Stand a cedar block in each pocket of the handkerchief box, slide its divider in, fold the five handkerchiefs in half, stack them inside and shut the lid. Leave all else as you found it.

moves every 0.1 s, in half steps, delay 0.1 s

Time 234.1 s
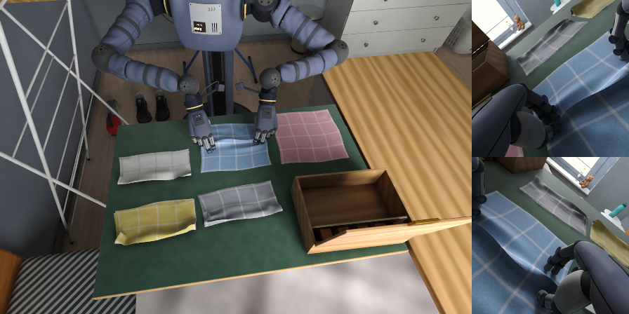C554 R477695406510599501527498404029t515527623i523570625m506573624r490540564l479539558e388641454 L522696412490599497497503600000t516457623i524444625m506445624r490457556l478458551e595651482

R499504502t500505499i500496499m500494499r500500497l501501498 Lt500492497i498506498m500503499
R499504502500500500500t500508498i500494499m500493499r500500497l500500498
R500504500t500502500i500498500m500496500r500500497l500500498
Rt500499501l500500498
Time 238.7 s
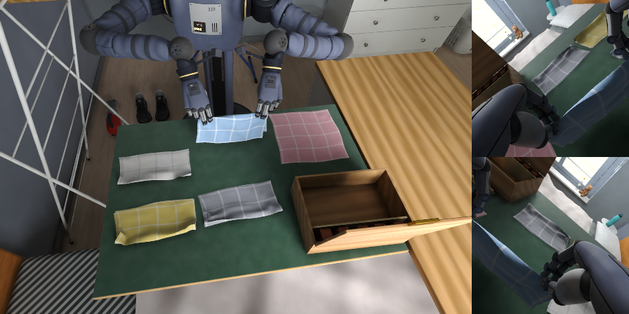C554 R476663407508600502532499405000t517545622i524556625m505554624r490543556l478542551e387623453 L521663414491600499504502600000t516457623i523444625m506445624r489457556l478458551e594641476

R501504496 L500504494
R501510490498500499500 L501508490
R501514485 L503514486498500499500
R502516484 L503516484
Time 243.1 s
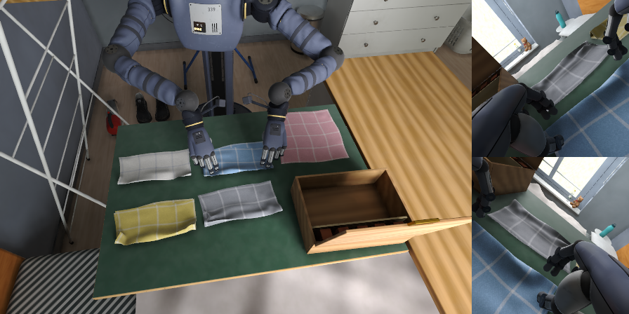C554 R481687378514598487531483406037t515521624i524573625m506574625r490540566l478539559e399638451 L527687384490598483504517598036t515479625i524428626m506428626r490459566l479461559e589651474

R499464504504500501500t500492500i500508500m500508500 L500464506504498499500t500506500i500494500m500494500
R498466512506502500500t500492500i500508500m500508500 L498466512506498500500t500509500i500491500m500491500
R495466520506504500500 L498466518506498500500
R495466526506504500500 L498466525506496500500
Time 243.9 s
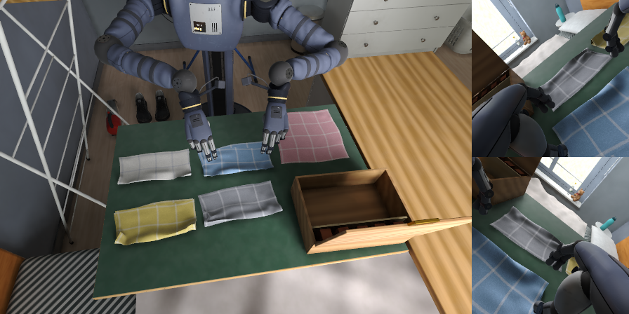C554 R480673385512599495528491404059t515510624i524584625m506584625r490540566l479539560e396629450 L526673392490599491500509600061t515491625i524416626m506416626r490459566l479461559e591645473

R499490510 L499490510502498501500
hold
L500500500
R500500500
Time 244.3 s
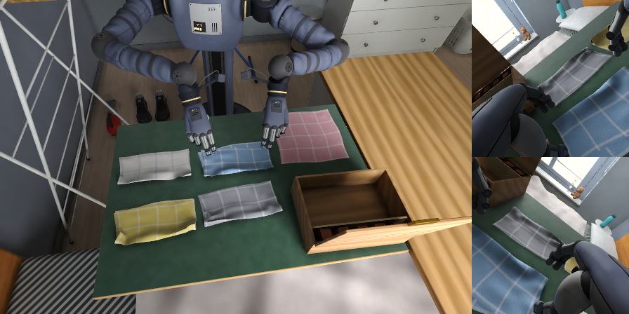C554 R479671387512599496527493404059t515510624i524584625m506584625r490540566l479539560e395628451 L526671394489599493499507600061t515491625i524416626m506416626r490459566l479461559e591644473

hold
hold
L499512502496502501500t501498500i500501500m500501500
L496524505489502502500t501492499i500504499m500505499r500500499l500500499
L497538508482502502500t500498500i500501500m500502500r500501500l500500501
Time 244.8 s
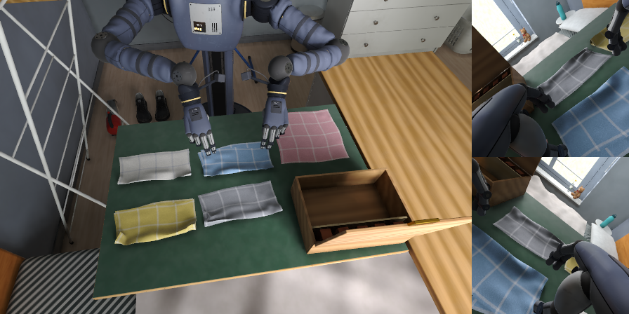C554 R479671387512599496527493404059t515510624i524584625m506584625r490540566l479539560e395628451 L525673395489599491500509600059t515490625i524416626m506416625r490459566l479461559e592644474

L497542508478502503500t500490499i500505500m500506499r500500498l500500499
L497546508478504503500t500502500i500499500m500499500r500500501l500500501
L495546507480504503500
L495544507484504503500i500498500r500500501
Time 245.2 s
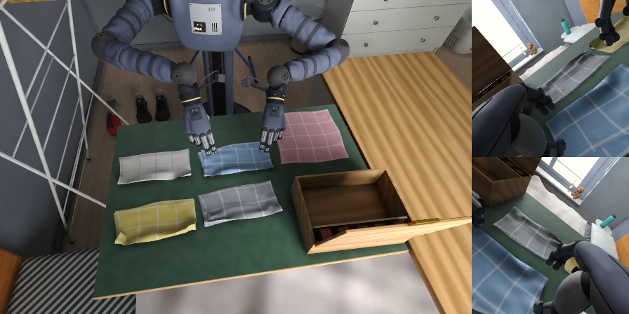C554 R479671387512599496527493404059t515510624i524584625m506584625r490540566l479539560e395628451 L525681395487596476501524597050t515484624i524419625m506420625r490460565l478461559e595648480

L498540506490502503500t500503500
L499534502496500501500
L500530500498500499500
L500526500
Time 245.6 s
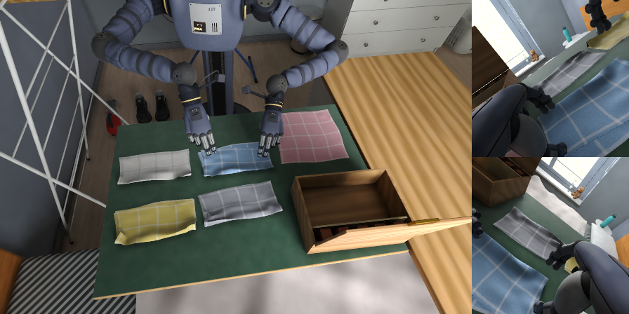C554 R479671387512599496527493404059t515510624i524584625m506584625r490540566l479539560e395628451 L524689396485594470502531595056t515488624i524418625m506418625r490460566l478461559e596652484

L500520500
hold
hold
hold
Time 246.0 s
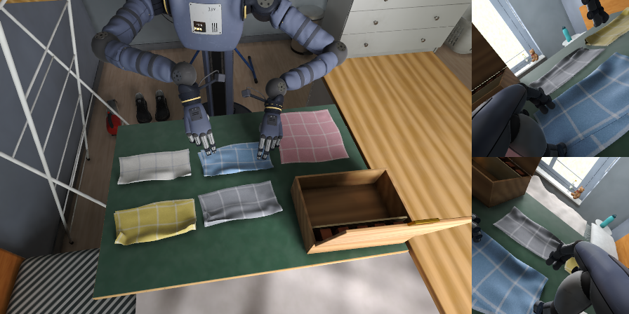C554 R479671387512599496527493404059t515510624i524584625m506584625r490540566l479539560e395628451 L524692396485594470502531595056t515488624i524418625m506418625r490460566l478461559e595654485

L499504502
L496504505
L495504509
L492504512
L493502514t501503501
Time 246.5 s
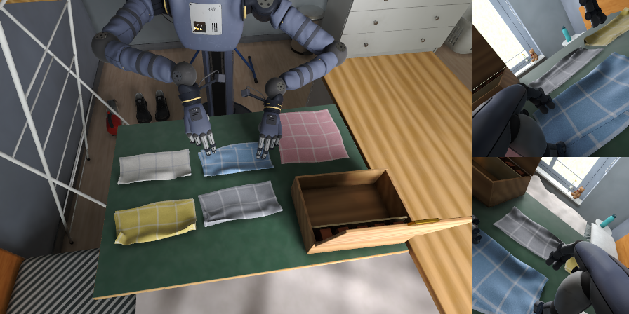C554 R479671387512599496527493404059t515510624i524584625m506584625r490540566l479539560e395628451 L523693397485594470503531595054t514486624i524418625m506418625r490460566l478461559e595654485

L493502514t501504501
L493502513t501505501
L492504512t501506500
L494504511
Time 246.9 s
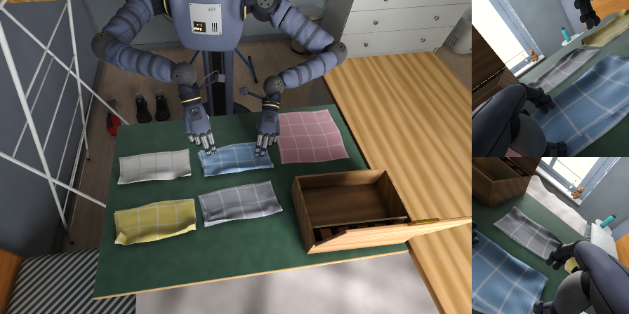C554 R479671387512599496527493404059t515510624i524584625m506584625r490540566l479539560e395628451 L522692400485594470502531595054t515486625i524418625m506418625r490460566l478461559e595654486

L495504509t501506500
Lt501506500
L499504504t501506500
Lt501507500
hold
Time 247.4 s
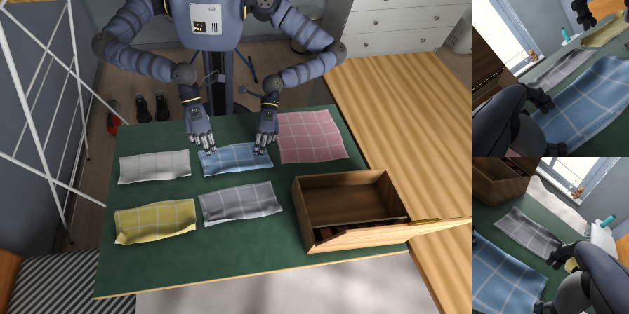C554 R479671387512599496527493404059t515510624i524584625m506584625r490540566l479539560e395628451 L521692401485594470502531595055t515488624i524418625m506418625r490460566l478461559e595654486

L499502502
L499496502e504492499
L499488502t500506500
L500480500
L500472500t499503500i500495500m500494500
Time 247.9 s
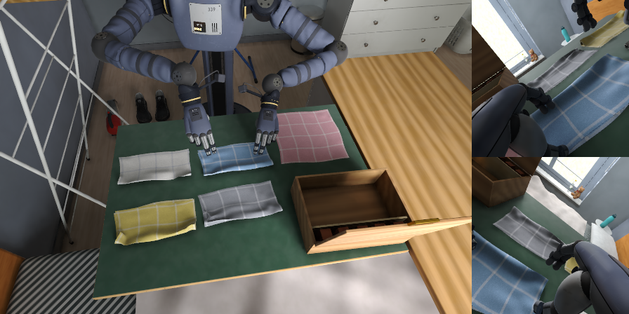C554 R479671387512599496527493404059t515510624i524584625m506584625r490540566l479539560e395628451 L521691401485594470502531595060t516493625i524418625m506418625r490460566l478461559e596653485

L501466498504500499500t499501500
L504462495509498499500
L508456490513498498500t500499500i500498500
L509452486518496498500
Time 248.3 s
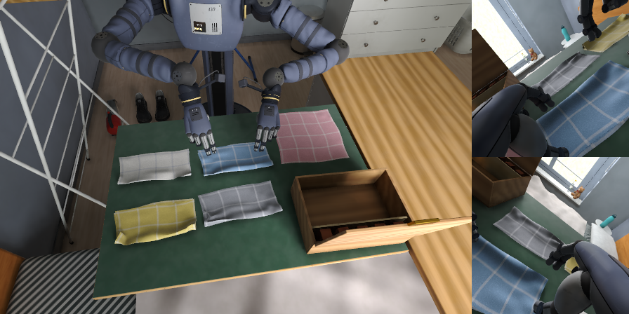C554 R479671387512599496527493404059t515510624i524584625m506584625r490540566l479539560e395628451 L522685401486595473502528596067t515495625i524413625m506413625r490460566l478461559e596651484

L512450485520496497500
L511454487521496495500
L510462489518498496500
L507470492515498499500
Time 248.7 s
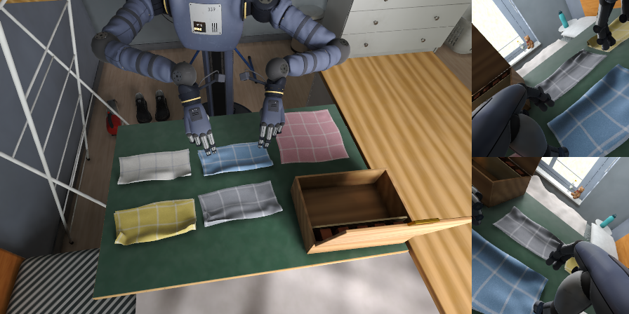C554 R479671387512599496527493404059t515510624i524584625m506584625r490540566l479539560e395628451 L524675398489598486500514599067t515494625i524412625m506412625r490460566l478461559e593646478

L504482495509498499500
hold
hold
hold
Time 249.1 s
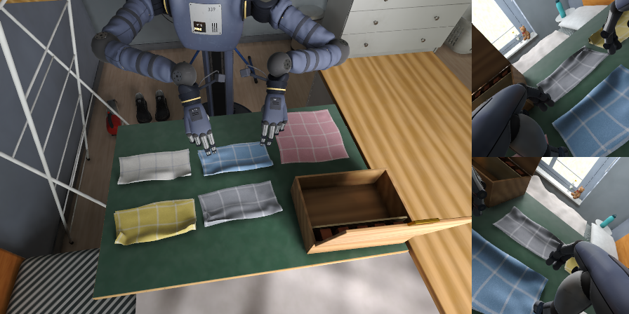C554 R479671387512599496527493404059t515510624i524584625m506584625r490540566l479539560e395628451 L525671398490599493499507600067t515494625i524412625m506412625r490460566l478461559e592645474

R504498518502506501500t500496500i500504500m500504500 L503500510500504500500
R508498537503510499500 L508500520500510500500
R514498556503514499500m500503500 L512498527502514501500
R515498565502516501500e500500500 L512496532502516501500
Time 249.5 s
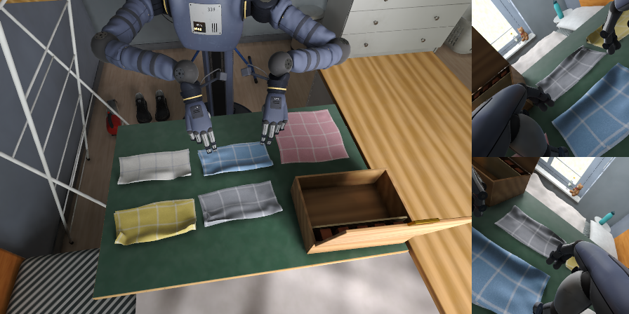C554 R480671391512599497523494403065t515507624i524587625m506587625r490540566l479539560e395627451 L526671399490599494502507600067t515494625i524412625m506412625r490460566l478461559e593644476

R517498572502518501500e507502498 L513498536503516499500e527476533
R518498576502518501500e512500496 L514498539503518499500e527474537
R520496581504520501500 L516496540502520501500
R519498583504520501500 L517498542504520501500
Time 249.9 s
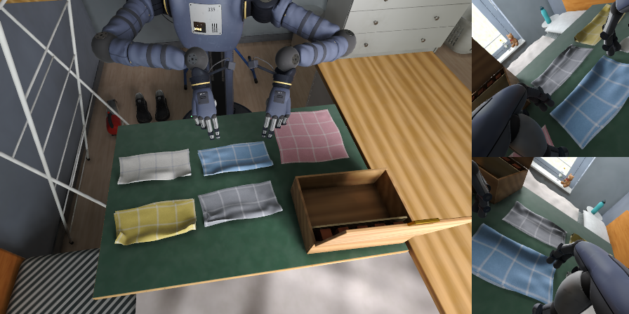C554 R483670406512599496511495401067t515506624i524588625m506588625r490540566l479539560e396627450 L528670407489599496514505599067t515494625i524412625m506412625r490460566l478461559e599640483

R520498581504520501500 L517496542504520499500
R519498579504520501500 L514498539503518499500
R517498572504518501500 L511498536503518499500
R515498565502516501500 L512498532502516501500
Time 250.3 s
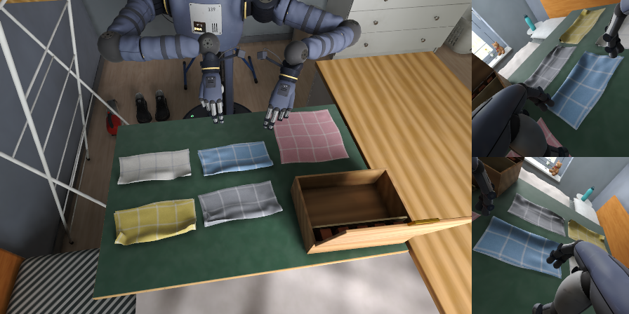C554 R487670423511599496496497400067t515506624i524588625m506588625r490540566l479539560e402626449 L532670416489599500528503596067t515494625i524412625m506412625r490460566l478461559e603636492

R513498553502512501500e532490494 L510498525502512501500
R509498541502510501500e522476497 L508498520502510501500
R505498523e515478499 L502500511
R502500507502502501500 L501500504
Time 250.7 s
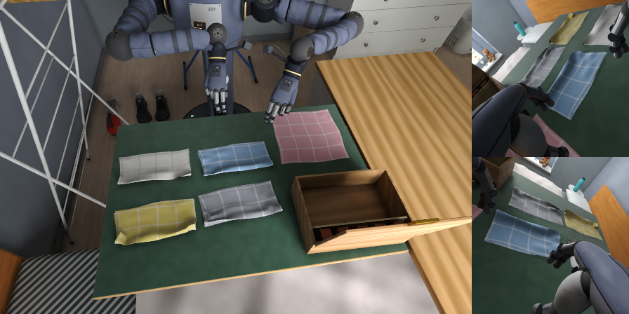C554 R490669435510599496486498401067t515506624i524588625m506588625r490540566l479539560e408624448 L534669421489599502538502593067t515494625i524412625m506412625r490460566l478461559e606632498

hold
hold
B500500501
B500500507
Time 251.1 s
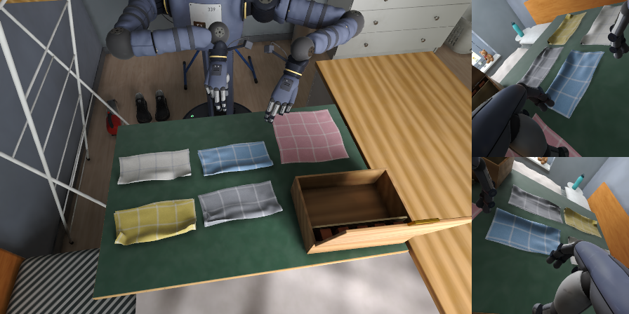C554 R490669436510599497485499401067t515506624i524588625m506588625r490540566l479539560e409622448 L534670422489599502538502592067t515494625i524412625m506412625r490460566l478461559e606632499

B500500520
R502500501 B500500535
L504500501 B500500548
B500500558
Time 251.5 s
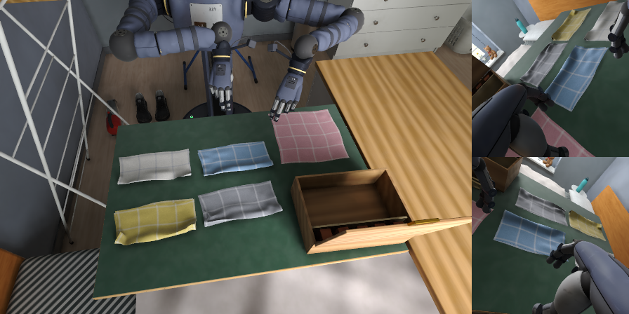C554 R495669437510599498490499401067t515506624i524588625m506588625r490540566l479539560e414623445 L540669425489599502533502594067t515494625i524412625m506412625r490460566l478461559e608632506

B500500567
L501500503 B500500573
R501500503 B500500576
B500500575
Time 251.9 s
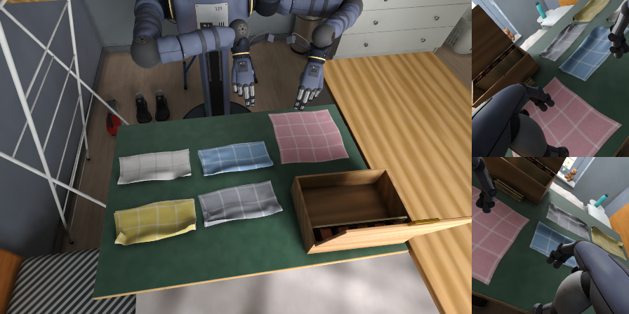C554 R516670443510599500509499400067t515506624i524588625m506588625r490540566l479539560e434623436 L562670441489599500515502599067t515494625i524412625m506412625r490460566l478461559e613632533

B500500573
R492500506 B500500569
B500500559
L491492507 B499500547
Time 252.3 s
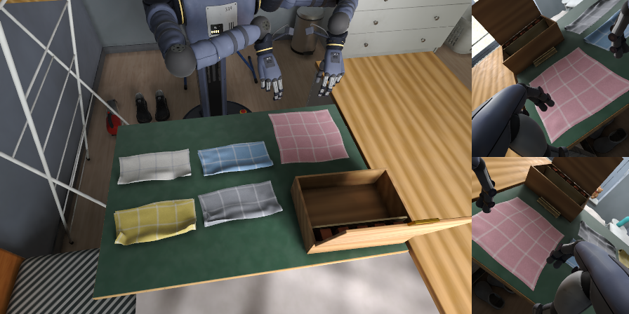C554 R537670454509600502530499405067t515506624i524588625m506588625r490540566l479539560e458622430 L583671461489599498493501600067t515494625i524412625m506412625r490460566l478461559e612631564

R506504494 B499500535
B500500521
L501502492 B503500507
R491496501 L489494500 B512500494
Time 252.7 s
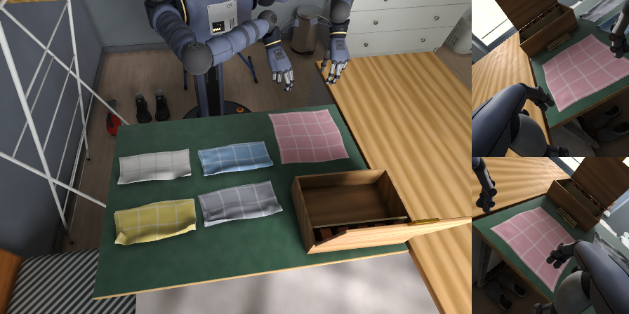C554 R546670462509600503540499409067t515506624i524588625m506588625r490540566l479539560e471623430 L591670475489599496482502598067t515494625i524412625m506412625r490460566l478461559e609632579

B526500482
L503504492 B541499473
R505506487 B551498467
B556498465
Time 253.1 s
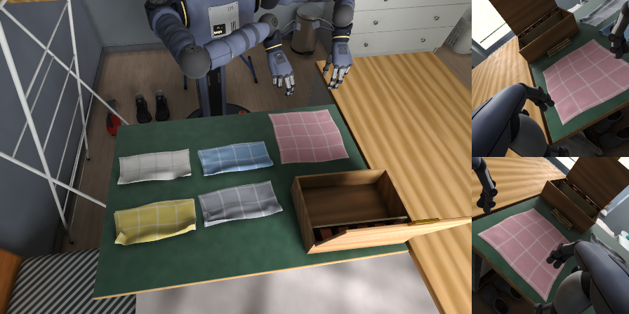C554 R546669452510599502537498407067t515506624i524588625m506588625r490540566l479539560e471623421 L591669462490599496486503599067t515494625i524412625m506412625r490460566l478461559e615632564

B554498468
L497496503 B546499473
B535499481
B518500489
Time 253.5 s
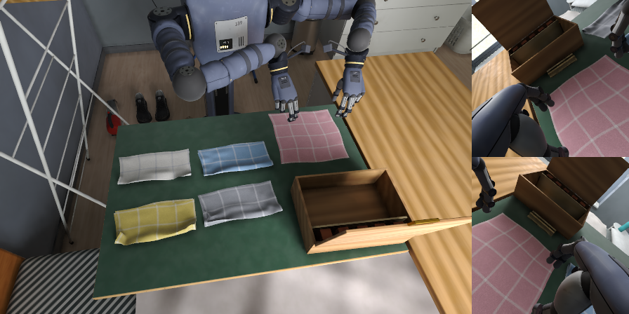C554 R547670422510599502527499404067t515506624i524588625m506588625r490540566l479539560e468622401 L593670428489599499496501600067t515494625i524412625m506412625r490460566l478461559e626632530

R500498506
hold
L501498504
hold
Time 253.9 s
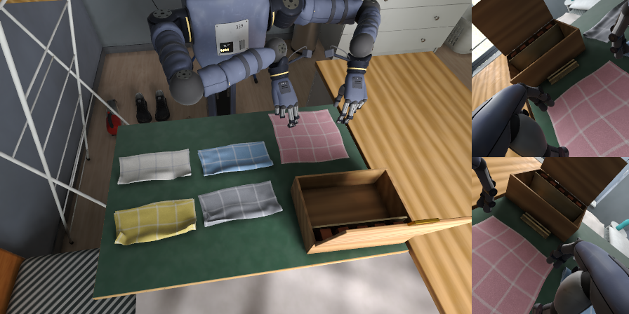C554 R546670418510599501526499403067t515506624i524588625m506588625r490540566l479539560e467623397 L592670423489599498498502600067t515494625i524412625m506412625r490460566l478461559e628632522

hold
hold
hold
R500502500 L500502500
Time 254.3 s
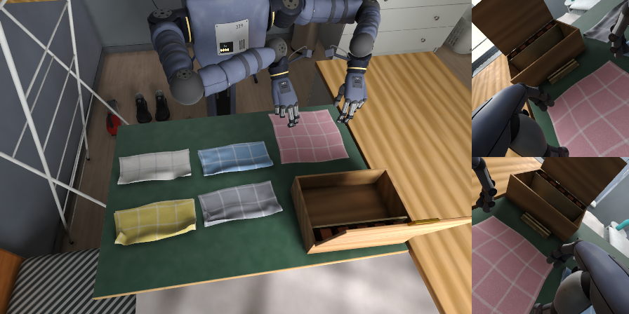C554 R546670418510599501526499403067t515506624i524588625m506588625r490540566l479539560e467623398 L592670423489599498498502600067t515494625i524412625m506412625r490460566l478461559e627632523

R501512498 L500512500
R501526498 L503526499
R503538499 L503538499
R505546498500498500500 L503544497
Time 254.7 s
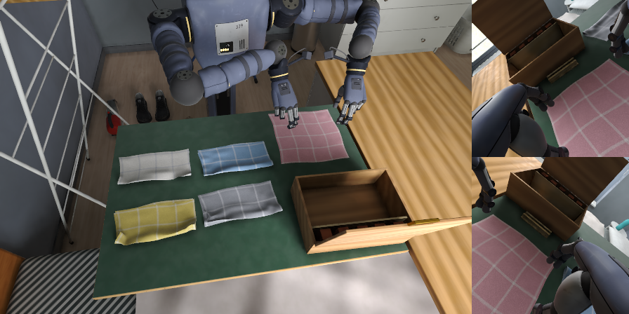C554 R546672418510599501526499403067t515506624i524588625m506588625r490540566l479539560e467624398 L592672423489599498498502600067t515494625i524412625m506412625r490460566l478461559e627632523

R503550497 L503550497
R503550497 L505552498500498500500
R503550497 L505550498
R503546497 L503546499
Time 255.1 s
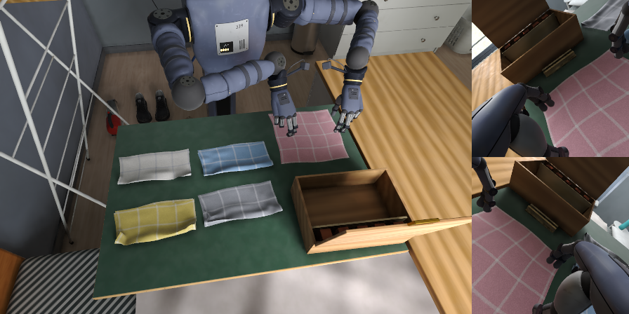C554 R547683417510600501526499404067t515506624i524588625m506588625r490540566l479539560e468629398 L593683423489599498497502600067t515494625i524412625m506412625r490460566l478461559e627634523

R501540498500498500500 L503540499
R501532498 L501532498501500498500
R501524498 L500524500
R500518500 L500518500
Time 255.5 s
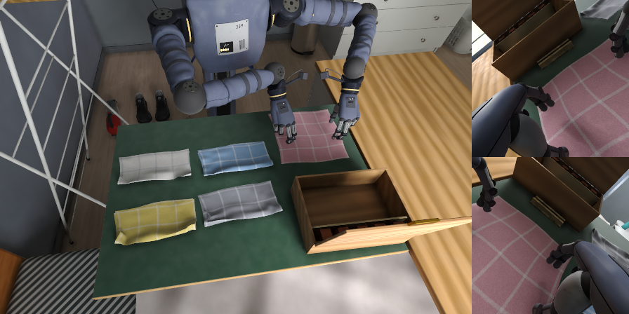C554 R548691417510599501527499404067t515506624i524588625m506588625r490540566l479539560e468633398 L594691422490599498497501600067t515494625i524412625m506412625r490460566l478461559e627636523

R499514502 L500514500
R500512500 L500512500
R500510500 L500510500
R500508500 L500506500
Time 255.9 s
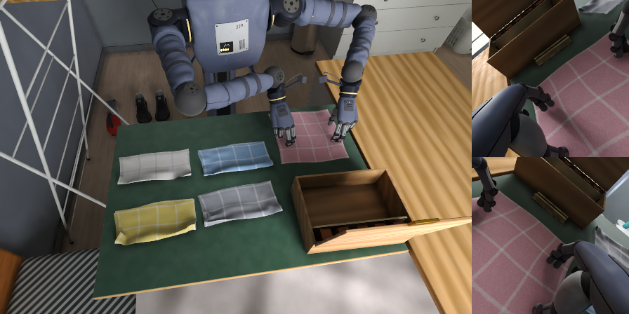C554 R548695417510599501527499404067t515506624i524588625m506588625r490540566l479539560e468635398 L594695422490599498497501600067t515494625i524412625m506412625r490460566l478461559e627638522

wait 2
L500504500
hold
Rt501500500 Lm500500501
R500506500
Rt501502500i500499500 L500502500
Rt501506500i500497500m500498500r500500499l500500499 Lt500492500i500504500m500504500r500500499l501500499
Rt501512500i500494500m500495500r500500497l500500498 L500504500t501484499i499508500m500508499r500500497l501500497
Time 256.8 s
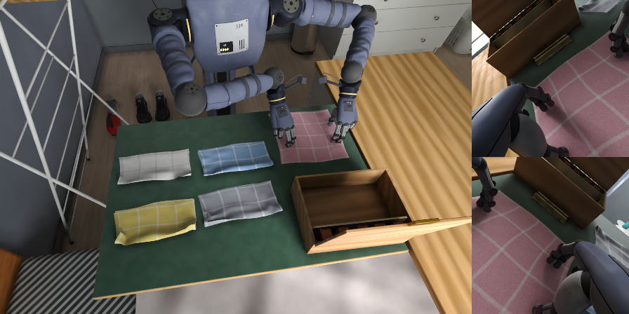C554 R548695417510599501527498404067t515506624i524588625m506588625r490540566l479539560e468635399 L594695422490599498497502600067t515494624i524412625m506412625r490460566l478461559e627638522

Rt501519499i499492500m500492499l501500497 Lt501478498i499511500m500511498
Rt501523498i499490500m500488499r500500497 L500504500t501478497i499510499m500511498r500500497
R500504500500500500500t501521497i499491499m500488499r500500497l501501497 Lt501482497i500510499m500509499r500500497l501500498
Rt501518497i500491499m500490499r500500497 Lt500492499m500506500l500500498
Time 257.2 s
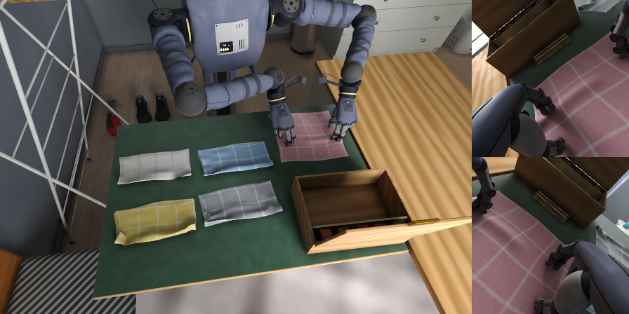C554 R548695417510599502528499404048t515517624i523579625m506581624r490540563l479539557e468635399 L594695423490599498497501600039t516477623i523423625m506423624r490460563l479460557e627638522

R499504497t500508499i500493499m500493500r500500497l500500498 Lt500500501i500502500m500502501r500500499l500500499
R499504502t500500501i500496500l500500498 Lt499509502i500497500m500498501r500500502l500500502
R499506502500500500500t499495502i500500501m500498501r500501500l501500500 Lt499513502i501495501m500496502r500501503l501501503
Rt499490502i501503501m500499501r500500502l500500503 Lt499509502i501498501m500498502r500500502
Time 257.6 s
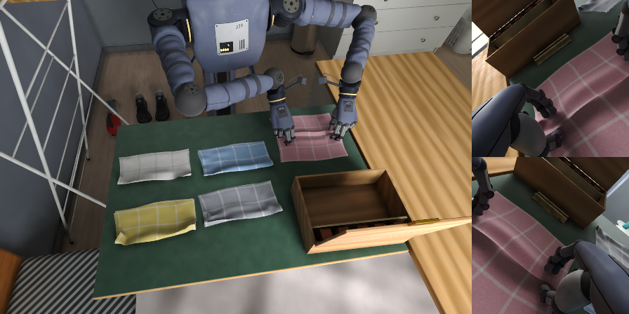C554 R548695417510599501527498404024t516533622i523570624m507574624r490540560l479539554e468635398 L594695422490599498497501600030t516472623i523428625m506427624r490460562l479460555e627638522

Rt499488502i501504501m500501501r500501505 L500504500t499508501r500500502l500500502
R499506504t499490501i501501500m500499501 L500506500499500502500t499503501i500503500m500501501r500499502l500500502
R499506504t499490501r500501503l500500502 Lt500495500m500502500
Rt499494501i500497500m500497501r500500502l500500503 L499506502500500500500t500489498i499505499m500504499r500499498l500499498
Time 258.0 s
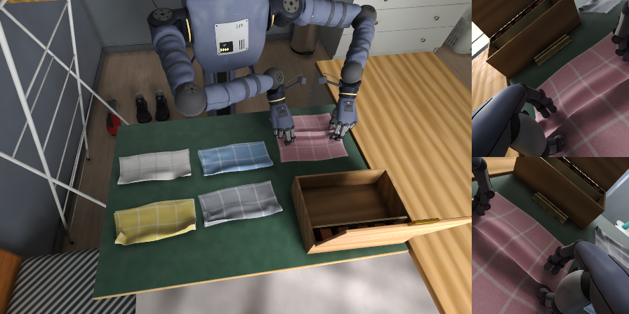C554 R548695416511599500527497404031t516527623i524573625m507574624r490540564l479539557e468635399 L594695422490599498497502600037t516478624i524426626m506427625r490460565l479461559e627638522

Rt500503500i499498500m500499500l500500502 L499506502t501482496i499507499m500507498r500500497l501500497
R499506502t501512498i499495499m499495499r500500498l500500499 L500504500t501480494i499509498m500509497l501500497
Rt501519496i499493498m499492498l501500497 Lt501486497r500500497l501499498
R499506502500500500500t501519495i499493498m499490497r500500497 Lt500497500i500502500m500503500r500500497l500500498
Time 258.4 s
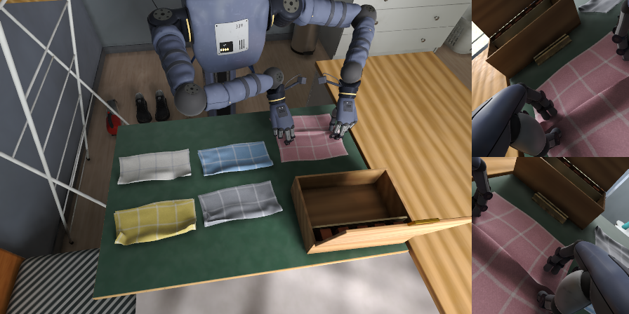C554 R548695417511599500527497404032t515525624i523570625m507574625r490541565l478539559e468635399 L594696422490599498497502600015t516463621i523433624m506433623r490460563l479461557e627638522

Rt501510497i500495499m500491498r500500497l501501497 Lt499504503l500500498
Rt500501501m500495500 Lt499506502i501498501m500499501r500500497l500500498
Rt499495503i501501501m500499501r500500497l500500498 Lt499506502m500499501l500499498
Ri500501501m500499501r500500497l500500498 Lm500500501r500499499l500499499
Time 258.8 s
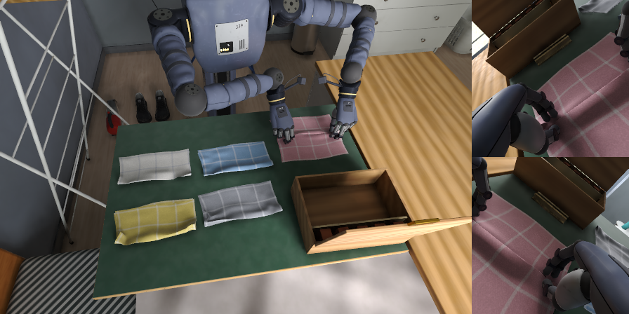C554 R548696417511599500527497404008t516542620i523563623m506567623r490541561l479540555e468636399 L594696422490599498497502600013t516463622i523435624m506435623r490460560l479460554e627638522

Rt500499501i500499501m500498501l500500498 Lr499498500
Rt500498501i500499501r499501497l500501498 Ll500500501
Rt500497501m500499501 Lt500502501m500500501r500500501l500500502
Rt500498501m500498501r499501500l500501500 Lt500501501r500501502
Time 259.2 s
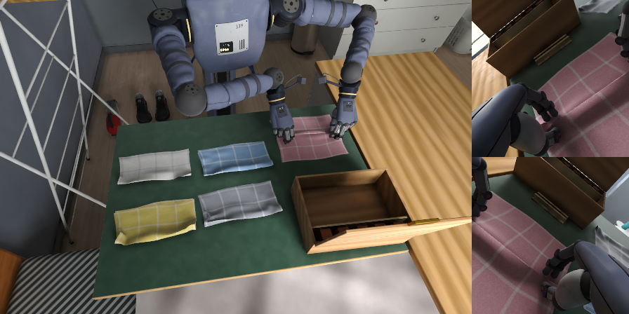C554 R548696417511599500527497404011t516538622i523563625m506566624r490541558l479540553e468635399 L594695422490599497497502600016t515466623i524434625m506435624r490458559l478460553e627638522

Rt500505499i500496499m500495500l500500501 Lt501495499i500503500m500502500
Rt501512496i499493498m500492498 Lt501488496i499507499m499506498r500499500l501500500
Rt501514495i499492498m500491498r500501499l500500499 Lt502484494i499509498m499508497r500499498l501500498
Ri499494498m500492497r500501498 Lm499508497r500499497
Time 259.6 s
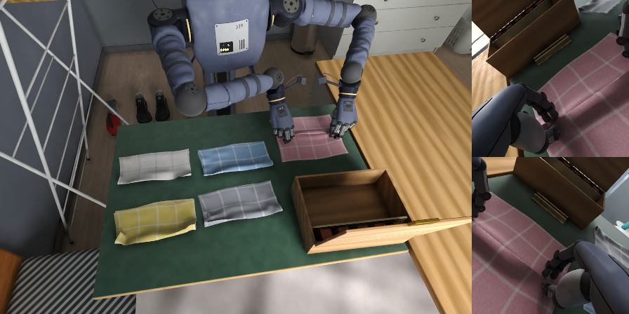C554 R548696417511599500527497404003t516543621i523559624m506563624r490542558l478541553e468635399 L594695422490599498497502600006t516459621i523439624m506438624r490459560l479460555e627638522

Rt501509496m500494498l500501498 Li499504499l500499498
Ri499495498 Lt500495498r500499498l500499498
Rr500501499 Lt500494498i499504499r500499498
Rm499494499 Lt500499501i500502500m501501501
Rt501509497i500495499 Lt500504502i501500500m501499501r500499498l500499499
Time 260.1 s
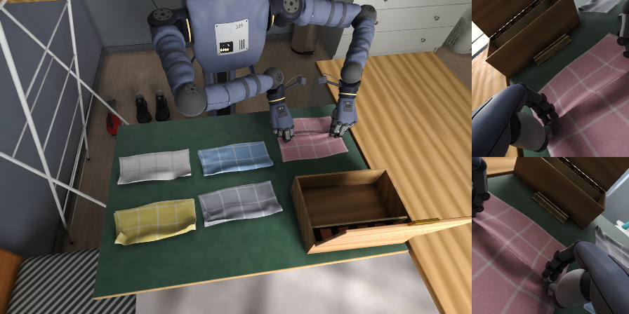C554 R548696417511599500527497404000t516544621i523558624m507560623r490543556l478542551e468635399 L594696422490599498497502600000t516454620i523441624m505442622r490458557l478459552e627638522

R500498500 L502496501t500503502
R500488500t500506498i500496499m500497499 L502488501t500501501i500501500m500501501
R500478500t501506498i499494498m500497499 L500478500
R501470498m500497499 L498472499498500499500
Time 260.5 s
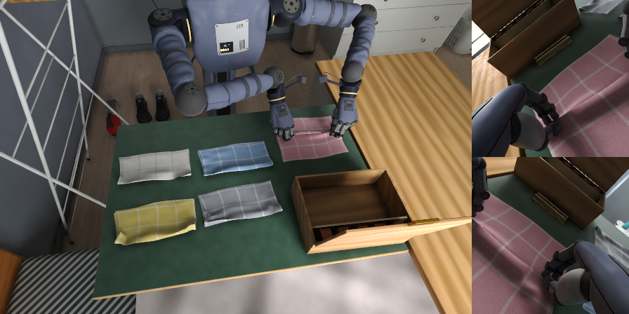C554 R548694417511599500527498404000t516549620i523557624m506556623r490543556l478542551e468635398 L594694422490599498497502600001t516457622i523441624m506442624r490457556l478458551e627637523

R501466498t499492505i500499502m500500503r500497510l501497509 L500466500i500502500
R500466500 L500466500t500499500
R497478501t499494504i500498501m501499502l501498507 L500478500m500501500
Rt500499501i500494500m500496500 Lt500498500
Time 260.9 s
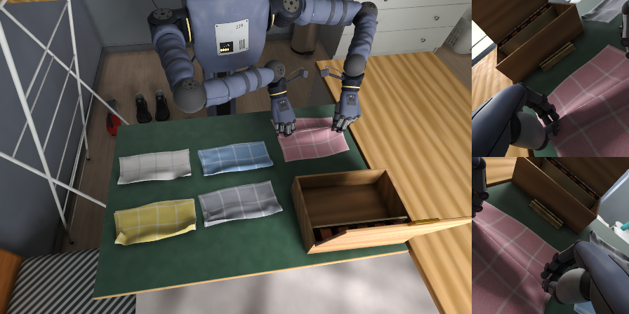C554 R548688417511599500527497404000t515542624i523556626m506556625r490540565l479539559e468631398 L594687422490599497497503600000t516457622i523442624m506443624r490457556l478458551e627635523

Rm500495500 Li500502499m500502499
R500500500t501507498i500496499m500497499 L500500500t500497499
Rt501515495i499493497m500494497r500500497l500500498 Li500502500
Rt502522491i498491495m499491495l501500497
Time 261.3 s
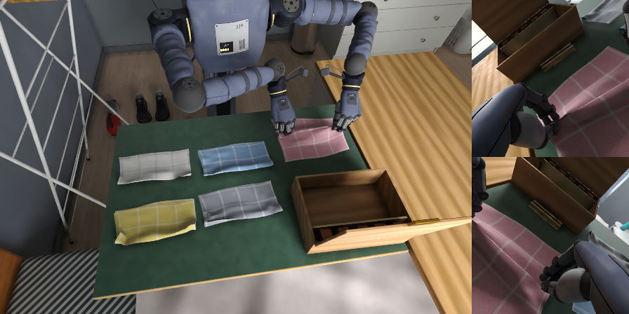C554 R548687417511599500527497404000t515543624i524552626m506552625r490540566l479539559e468631398 L594687422490599497497503600000t516456622i524443624m506444624r490457556l478458551e627635523

Rt502519492m499492496r500500498l501500498
Rt501507496i499500499m500500498 Lm500502500
R502502501t500486501i501513501m501513500r500500502l500500501 Li499502499
R502502501502500501500t500474502i500523501m500519501l500500502
